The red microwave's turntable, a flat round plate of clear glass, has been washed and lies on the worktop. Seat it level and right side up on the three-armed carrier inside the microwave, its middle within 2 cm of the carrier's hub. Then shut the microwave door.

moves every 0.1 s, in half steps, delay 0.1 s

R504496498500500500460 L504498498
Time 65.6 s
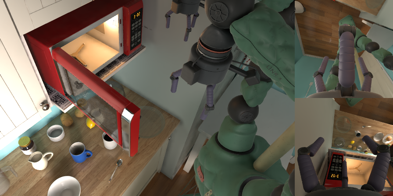C550 R540622437500600500515500401102e621587418 L536605339500600500485500599102e598584293

R502504494500494500460
R497514488500486500460
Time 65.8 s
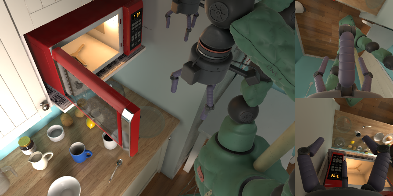C550 R540622437500600500515500401102e621587418 L536605339500600500485500599102e598584293

R493536476500472500500
R486556465500456500460
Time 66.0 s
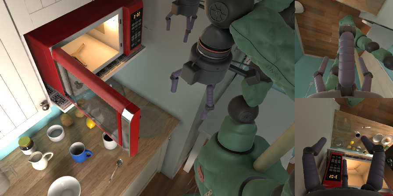C550 R539625436500600500521500402076e622587418 L536605339500600500485500599102e598584293

R479574457500444500470
R475586451500434498500
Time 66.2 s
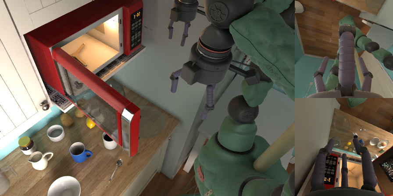C550 R537631433501600500536500407046e622587419 L537605339500600500485500599102e598584293

R475590449498430498500
R475592447498428498500
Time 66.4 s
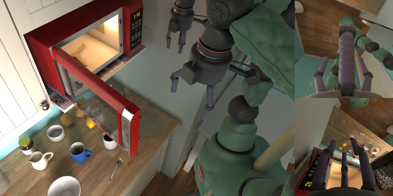C550 R535639429501600500554499416046e621587419 L536605339500600500485500599102e598584293

R475592447498428500500
R475594447498428500500
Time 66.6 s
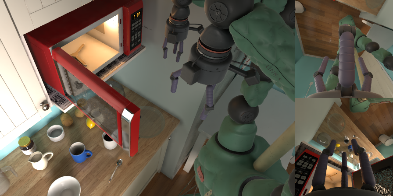C550 R532647425502600500570498429046e619587419 L536605339500600500485500599102e598584293

R475594447498428500500
R475594451500428500500
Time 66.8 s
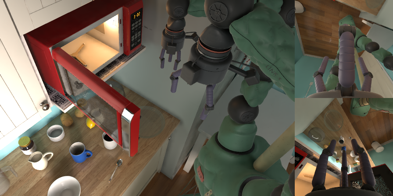C550 R530655421502600500583498445046e616587420 L536605339500600500485500599102e598584293

R477596453500428500500
R479598457500428500500
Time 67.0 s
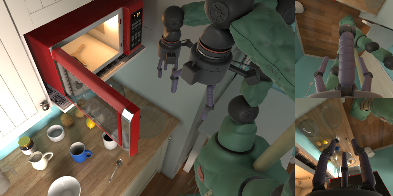C550 R528663417503600500593498463046e613587420 L536605339500600500485500599102e598584293

R482600463500430500500
R484602469500430500500
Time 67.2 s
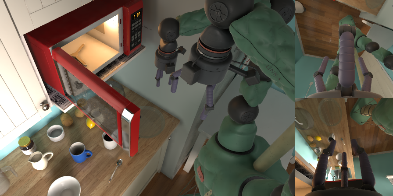C550 R526672414503600501599497483046e608588420 L536605339500600500485500599102e598584293

R486604475500430500500
R491606479500428498500
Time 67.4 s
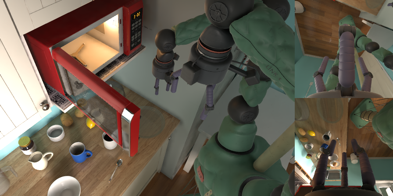C550 R524681412503600501600497503046e604588420 L536605339500600500485500599102e598584293

R493608482500428498500
R495610486500428500500
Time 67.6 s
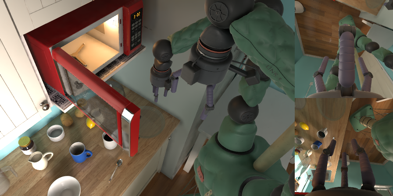C550 R523690410504600502597496524046e598589420 L536605339500600500485500599102e598584293

R496612492500428500500
R500614496500428500500
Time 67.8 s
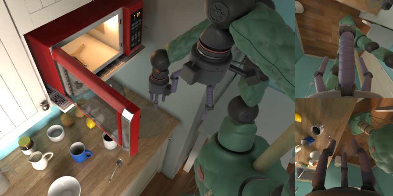C550 R522700410504600503590496544046e593590420 L536605339500600500485500599102e598584293

R502616500500428500500
R504618506500428500500
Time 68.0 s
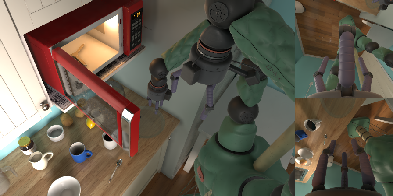C550 R522709410504600503579495561046e586592421 L536605339500600500485500599102e598584293

R505620512502428500500
R507622516502428500500
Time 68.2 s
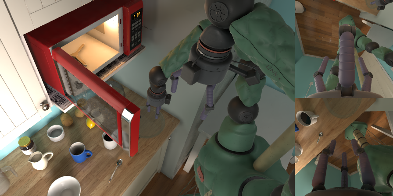C550 R522720411503600504564495576046e579595421 L536605339500600500485500599102e598584293

R509624519502428502500
R511624523502428502500
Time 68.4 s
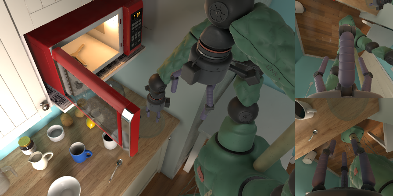C550 R523728412503600505552495585046e576597422 L536605339500600500485500599102e598584293

R511624523502430502500
R512626525502428500500
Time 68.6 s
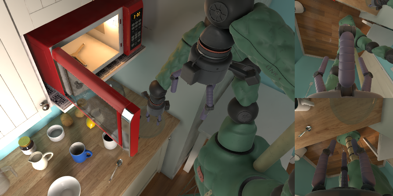C550 R524741415501600505528494596046e565605425 L536605339500600500485500599102e598584293

R514626525502428500500
R512626525502428500500
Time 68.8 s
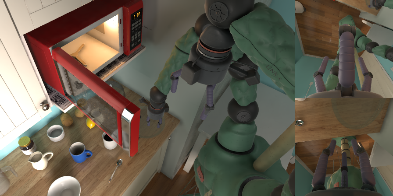C550 R524752417501600506507494600046e559612428 L536605339500600500485500599102e598584293

R512620525502432502500
R509612523502436502500
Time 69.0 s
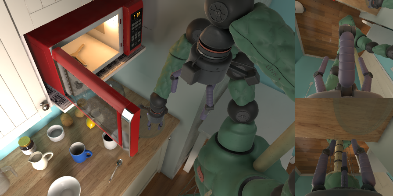C550 R525763419500600506487494599046e554620430 L536605339500600500485500599102e598584293

R509592519502448502500
R507568514502462502500
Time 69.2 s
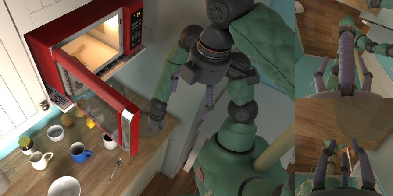C550 R526772421499600506470494595046e551628433 L536605339500600500485500599102e599584293

R505540510502476502500
hold
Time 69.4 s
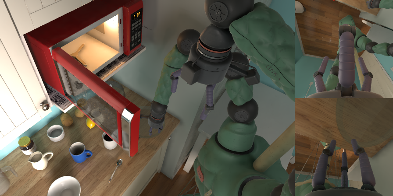C550 R526776422498600506462494592046e550632434 L536605339500600500485500599102e599584293

hold
hold
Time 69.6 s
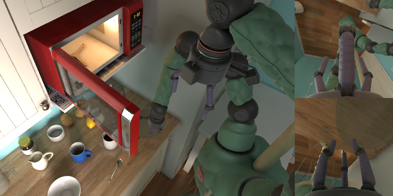C550 R526777422497600506460493592046e550633434 L536605339500600500485500599102e599584293

hold
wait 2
R504496498
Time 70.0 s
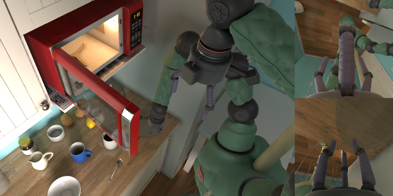C550 R526777422497600506461493592046e550633434 L536605339500600500485500599102e598584293

R504494498
hold
hold
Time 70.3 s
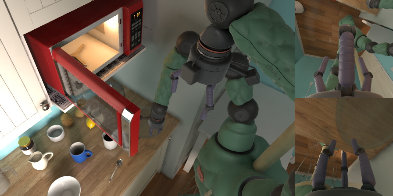C550 R526777422497600506461493592046e550633434 L536605339500600500485500599102e598584293

hold
R504498498
R504512496
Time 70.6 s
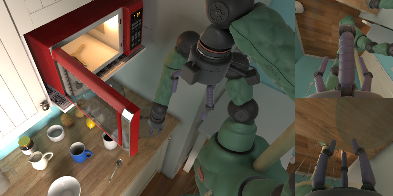C550 R526777422497600506461493592046e550633434 L536605339500600500485500599102e598584293

R504530496
R506554494
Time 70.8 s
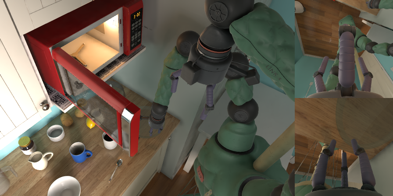C550 R526778422497600506461493592046e550635434 L536605339500600500485500599102e598584293

R508570494
R507568492
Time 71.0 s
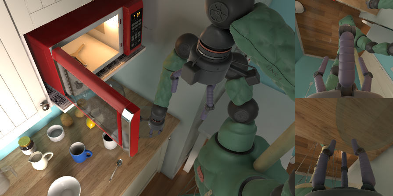C550 R527783422497600506461493592046e548640434 L536605339500600500485500599102e598584293

R509556485
R512532471
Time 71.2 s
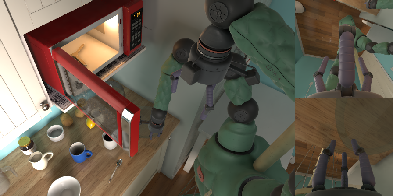C550 R527789421498600506461493592046e547645434 L536605339500600500485500599102e598584293

R519514455
R523502444
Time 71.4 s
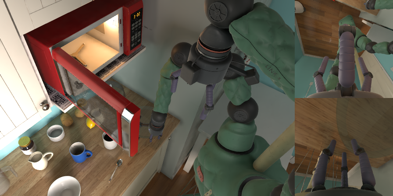C550 R528792419497600507461493592046e547647432 L536605340500600500485500599102e599584293

R528500436502498500500
R528500436
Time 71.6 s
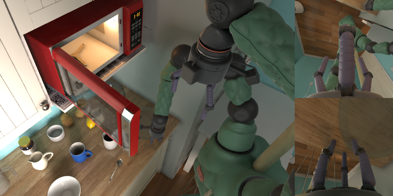C550 R530792414497600507461492592046e547648429 L537605339500600500485500599102e599584293

R528500436
R528500436500500500500
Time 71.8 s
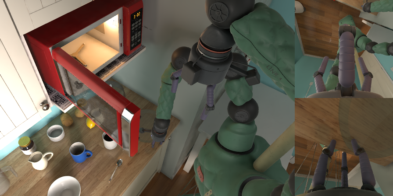C550 R531792409497600508460491591046e547648426 L537605339500600500485500599102e598584293

R528500436502500502500
R530504436512500505500e490518438
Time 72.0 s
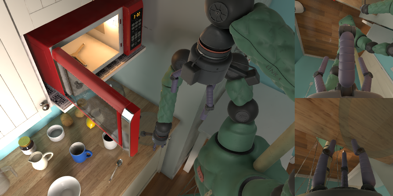C550 R533792405497600509460491591046e547648422 L536605339500600500485500599102e598584293

R530508434525500510500
R530512432537500516500
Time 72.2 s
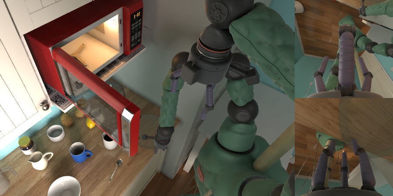C550 R535792400495599513461487591046e546649416 L537605339500600500485500599102e598584293

R528514434545500521500
R526516442552500523500
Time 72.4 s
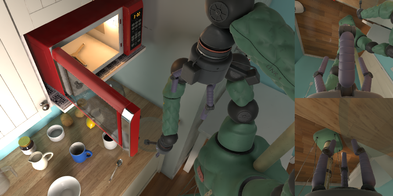C550 R537793394490597524462474589047e544653405 L537605339500600500485500599102e598584293

R521518455556500525500
R514518473558498524500
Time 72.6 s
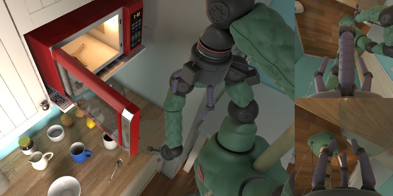C550 R539794390484591539464458583047e543659392 L537605339500600500485500599102e598584293

R509516489558498526500
R504512504558498526500
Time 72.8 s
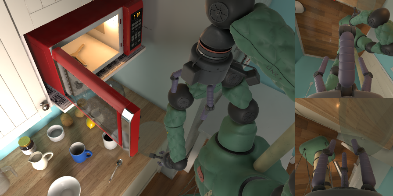C550 R540796388477581554468442575047e543667381 L536605339500600500485500599102e598584293

R501506514558500526500
R498502526560500524500
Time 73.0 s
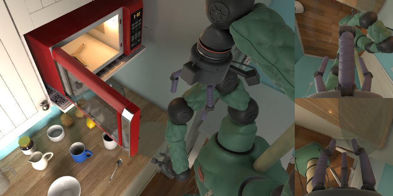C550 R540797388471569567473427563046e544675373 L536605339500600500485500599102e598584293

R494496534560500524500
R494494534552500523500
